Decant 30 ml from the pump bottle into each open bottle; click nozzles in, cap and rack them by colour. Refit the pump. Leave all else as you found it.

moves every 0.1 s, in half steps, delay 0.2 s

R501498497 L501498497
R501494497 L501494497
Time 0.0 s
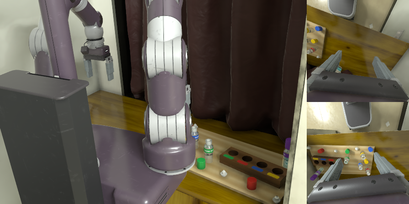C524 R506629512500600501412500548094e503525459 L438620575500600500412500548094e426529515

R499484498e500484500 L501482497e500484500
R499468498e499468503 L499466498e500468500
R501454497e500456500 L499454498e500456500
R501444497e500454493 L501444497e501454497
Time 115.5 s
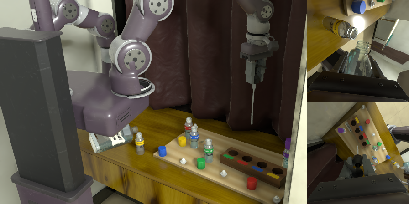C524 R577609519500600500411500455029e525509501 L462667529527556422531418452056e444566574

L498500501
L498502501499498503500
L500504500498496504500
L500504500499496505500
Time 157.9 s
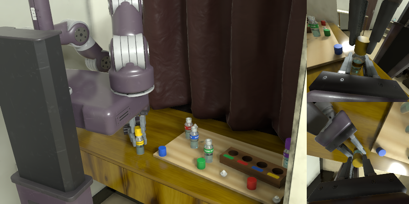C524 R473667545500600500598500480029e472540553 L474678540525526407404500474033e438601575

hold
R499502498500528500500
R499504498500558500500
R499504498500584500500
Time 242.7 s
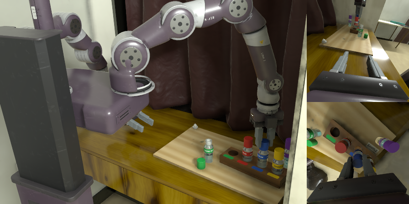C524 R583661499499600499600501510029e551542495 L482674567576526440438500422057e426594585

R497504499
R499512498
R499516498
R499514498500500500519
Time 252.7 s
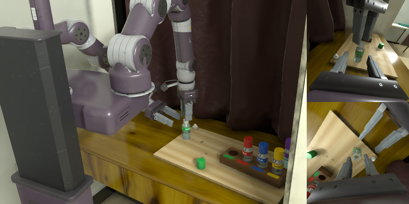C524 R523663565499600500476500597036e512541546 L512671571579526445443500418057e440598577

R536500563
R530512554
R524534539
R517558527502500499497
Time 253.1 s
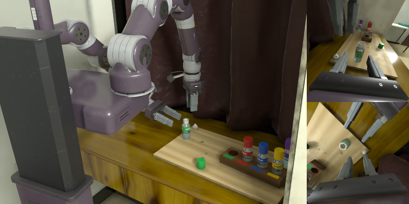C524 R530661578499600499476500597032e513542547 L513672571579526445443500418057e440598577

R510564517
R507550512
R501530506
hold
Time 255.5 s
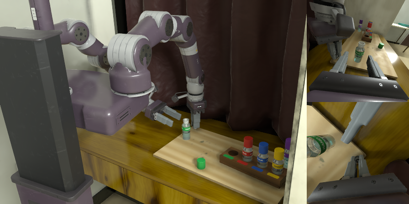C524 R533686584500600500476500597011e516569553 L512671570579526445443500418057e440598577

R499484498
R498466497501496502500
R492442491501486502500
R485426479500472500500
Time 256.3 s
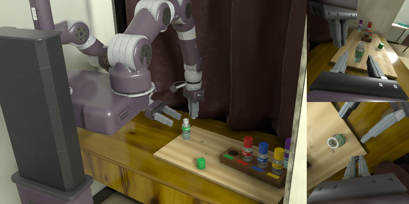C524 R531669579500600501454499589011e515553551 L512671571579526445443500418057e440598577

R466458439498450501500 L525508468
R472482449498458501500 L532510464500500500496
R482504466498472501500 L537512464
R490518483498486501500 L537510473502498499497
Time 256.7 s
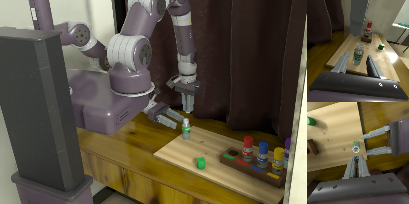C524 R524658567500600500424500565011e511536544 L517673566579526445443499418050e442599575

R495514491 L529508478
R496504498 L520506483500500500485
L510502489
R497498499
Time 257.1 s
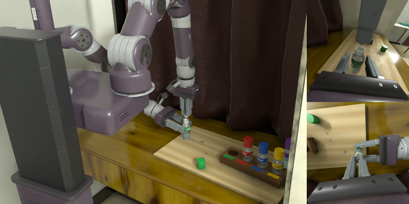C524 R522660563499600500418500557011e511537544 L524675560579526445443500418034e445603570

hold
L501502497500500500497
R499498498500498500500
hold
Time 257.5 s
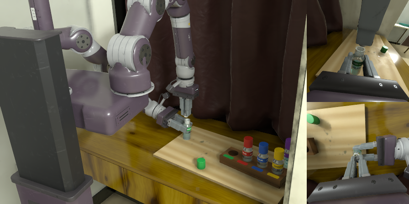C524 R522660563499600499418500557011e511537544 L525675560579526445443500418034e446604569

hold
hold
hold
R502500499
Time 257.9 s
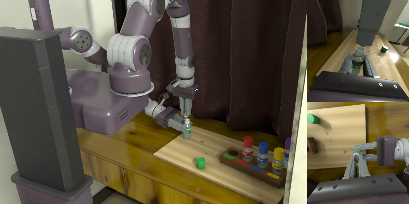C524 R522660563499600499418500557011e511537544 L525675560579526445443500418033e446604569

hold
hold
hold
L498502497500500500508
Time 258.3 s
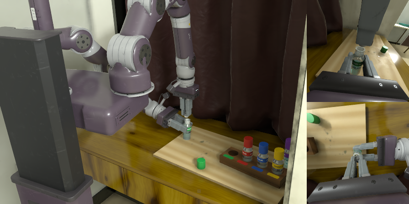C524 R522660563499600499418500557011e511537544 L525675560579526445443500418033e446604569

hold
hold
hold
hold
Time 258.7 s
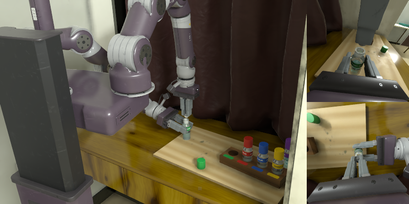C524 R523660563499600499418500557011e511537544 L525676559579526445443500418041e446605569

hold
L497498499500500500496
hold
hold
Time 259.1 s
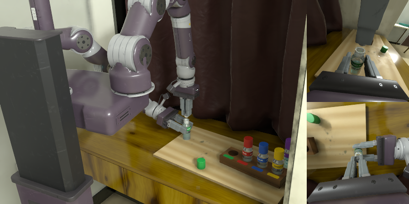C524 R522660563499600499418500557011e511537544 L525676559579526445443500418041e446605569

hold
L499498498500500500494
hold
L497498499
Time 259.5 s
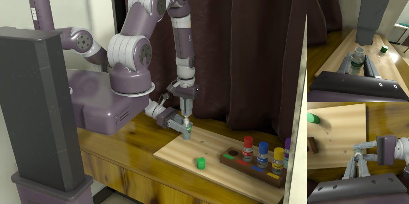C524 R522660563499600499418500557011e511537544 L525676559579526445443500418033e446605569

hold
hold
hold
R497508499
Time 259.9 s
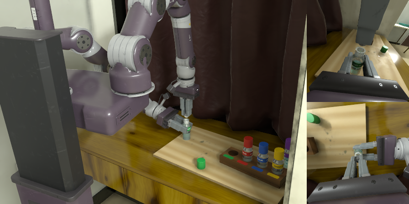C524 R522660563499600499418500557011e511537544 L525676559579526445443499418034e446605569

R497520499
R497522499
R497520499
R498516501
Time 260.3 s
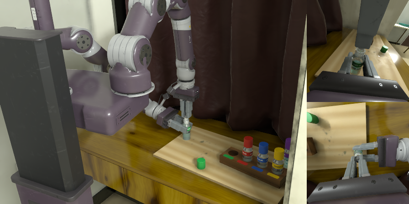C524 R522664563499600499418500557011e512540545 L525676559579526445443499418034e446605569

R497518499
R497518499
R499524498
hold
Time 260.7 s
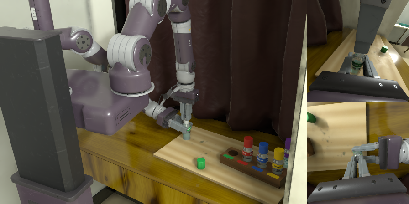C524 R522666564499600500418500557011e512542546 L525676560579526445443499418034e446605569

R501524497 L499498498500500500500
L499498498500500500497
hold
hold
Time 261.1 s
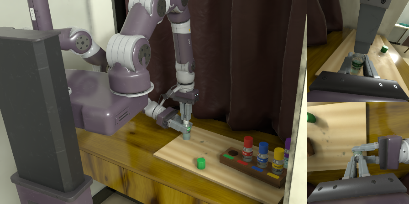C524 R522666564499600500418500557011e512542546 L525676559580526445443500418034e446605569

hold
hold
R501518497
R501510497
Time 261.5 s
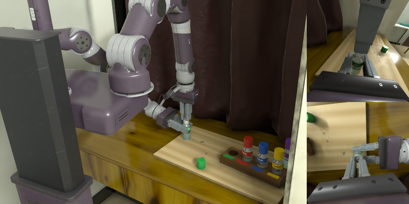C524 R522666564499600500418500557011e512542546 L525676559580526445443500418033e446605569

R501502497
R501496497
hold
hold
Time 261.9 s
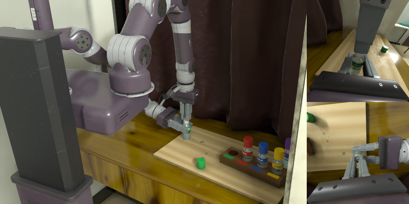C524 R522666564499600499418500557011e512542546 L525676560579526445443499418033e446605569

hold
hold
R497496499500500500511 L497498499
hold
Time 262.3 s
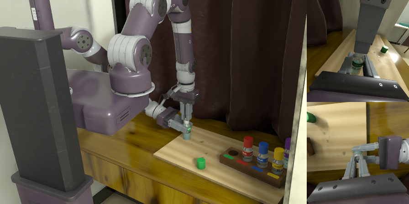C524 R522665563499600500418500557011e512541546 L525676559579526445443499418033e446604569

hold
hold
R499490498
R498474497
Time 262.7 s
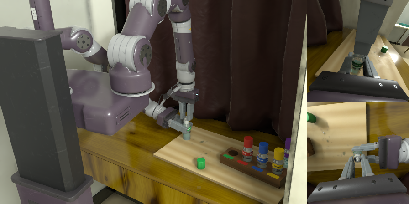C524 R522665564499600500418499557022e512541545 L525676559579526445443499418033e446605569

R500468484499494498503
R503472463500482500500
R507490435500468500505
R511512409500456500500
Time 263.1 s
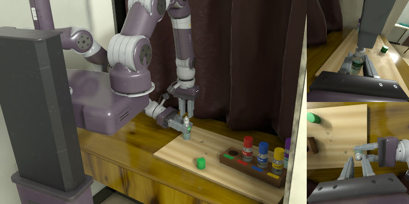C524 R523661561500600499416500554025e512537544 L525676559579526445443499418033e446605569

R513528394500448500506
R513534387500446500500
R513536387500446500505
R513532390500446500500
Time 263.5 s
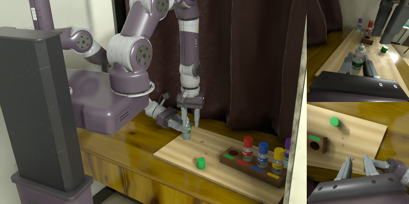C524 R526664542500600500403500524036e519536537 L525676559579526445443499418033e446605569

R512528399499450498503
R510524417499458498500
R508518437499468498500
R506512456499478498500
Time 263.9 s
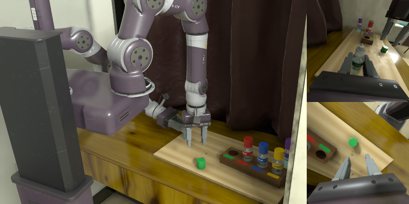C524 R529671520500600500401500487044e522544517 L525676559579526445443500418033e446605569

R506506475499486498500
hold
hold
R499498498
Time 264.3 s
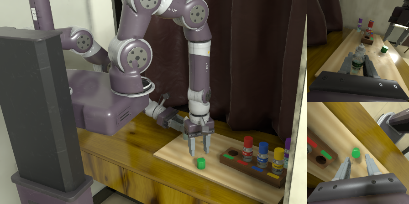C524 R530674512500600500404500472044e522547508 L525676559579526445443499418033e446605569

hold
hold
R497498499
hold
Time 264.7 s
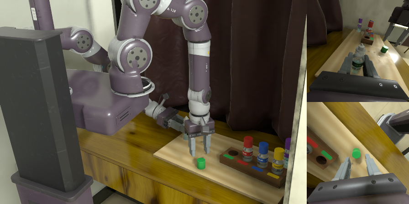C524 R530674511500600500404500472044e521547507 L525676559579526445443500418033e446605569

R496498500
hold
hold
R497498499
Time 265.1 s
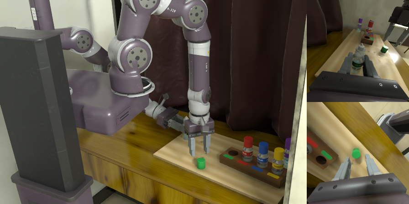C524 R530674512500600500404500472044e521547507 L525676559579526445443500418033e446605569

hold
R497500499500500500509
R501514497
R505528497
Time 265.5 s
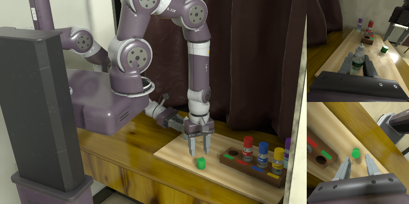C524 R530674512500600500404500472050e521547507 L525676559579526445443500418033e446605569

R505538497
R503540498500500500496
R501536497
R499528498
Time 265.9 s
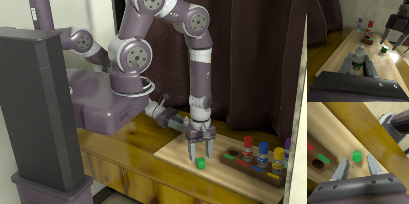C524 R531680511500600500404500472053e522553507 L525676559579526445443500418033e446605569

R497514499
hold
hold
hold
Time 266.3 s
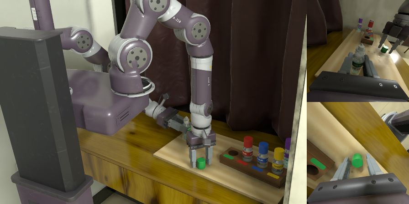C524 R531686511500600499404499472049e523559507 L525676559579526445443500418033e446605569

hold
R498498501500500500486
hold
hold
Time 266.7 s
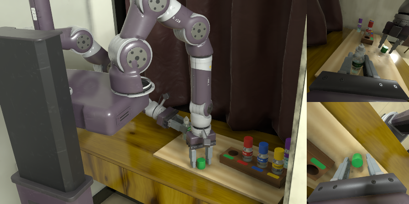C524 R531685511500600499404500472040e523559507 L525676559579526445443500418033e446605569

hold
R499498498499500498490
hold
R497498499
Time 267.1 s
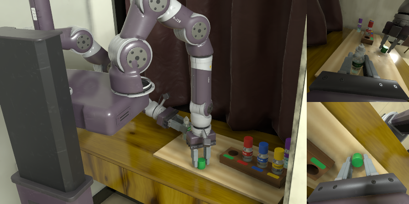C524 R531685511500600499404499472029e523559507 L525676559579526445443499418033e446605569

hold
R497490499500500500495
R497474499499498503500
R496462509498488504500
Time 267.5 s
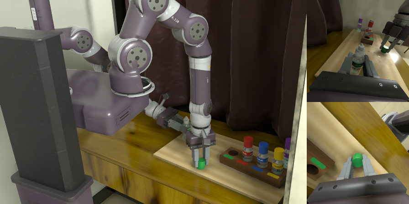C524 R531685511500600499404500472029e522559507 L525676559579526445443499418033e446605569

R493460523496470505500
R490460541496450505500
R487460557499434503500
R484460570502420503500
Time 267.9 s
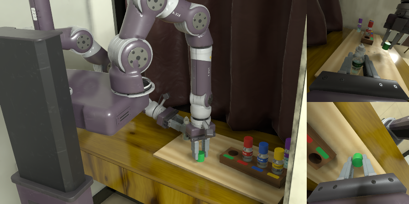C524 R531678514498600497409497459029e523552511 L525676559579526445443500418033e446605569

R482458579502408503500
R482456583502402503500
R483454585503402505500
R484458578503410505500
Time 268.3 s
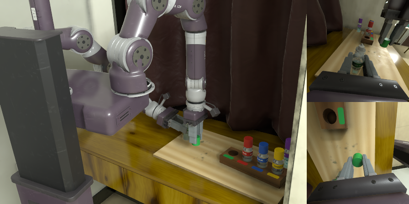C524 R528669530499600495449495414029e522544524 L525676559579526445443499418033e446605569

R485468565502424503500
R486474555502434503500
R487476552502436503500
R487478559504430502500e471486522 Le500502500
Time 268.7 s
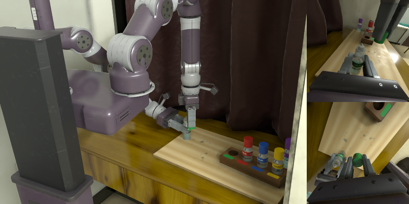C524 R525661546500600495507495400029e521535540 L525676559579526445443499418033e446605569

R486480567505428504500
R482482562507430503500
R486490550507444500500
R492516526504468500500
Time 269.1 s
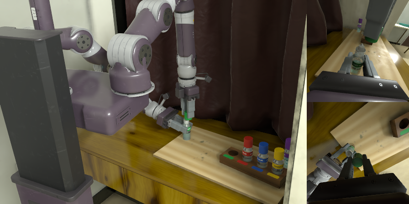C524 R523656560500600498558498419029e514531546 L525676559579526445443500418033e446605569

R497524511503484501500
R499516503
hold
hold
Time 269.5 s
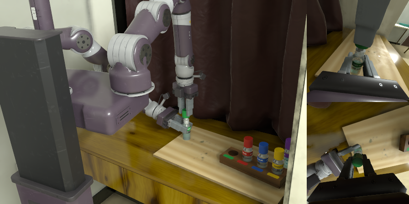C524 R522660563500600500570500428029e513534548 L525676559579526445443499418033e446605569

hold
hold
R498500497
R498502497
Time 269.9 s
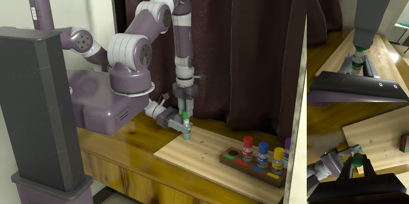C524 R522660563500600500570500429029e513535549 L525676559579526445443500418033e446605569

R498504497
R499506498
R499506498
R497506499
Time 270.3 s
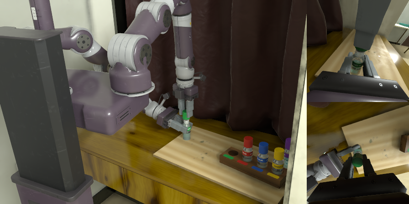C524 R522661563500600500570500428029e514536549 L525676559579526445443500418033e446605569

R497506499
R497506499
hold
hold
